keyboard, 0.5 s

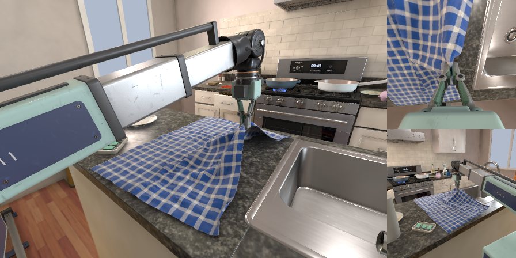R 156 200 532, 3 100 -3, 78 -4 -63, 3. Base. Camera 1232, -1 37 93, 100 3 0

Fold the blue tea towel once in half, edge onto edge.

> a78 r47 w63 k4 l5 z3
